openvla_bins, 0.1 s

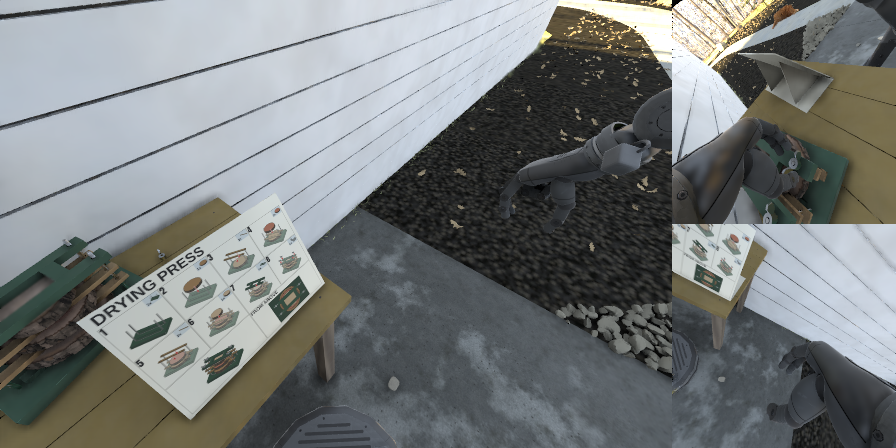R 354 -12 488, 13 79 60, -59 -43 69, 54, tips 15 12 124, 24 81 126, 6 81 126, -10 40 66, -21 39 60. L -677 223 432, 0 68 73, -86 37 -34, 32, tips 16 -23 125, 24 -70 125, 7 -70 125, -10 -42 59, -22 -41 54. Base. Camera 685, 0 -68 -73

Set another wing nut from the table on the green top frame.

128 128 128 128 128 128 143 128 128 128 128 128 128 128 128 128 128 128 128 128 128 128 128 127 128 128 128 128 91 128 128 128 128 128 128 129 129 129 128 128 128 127 128 128 128 128 128
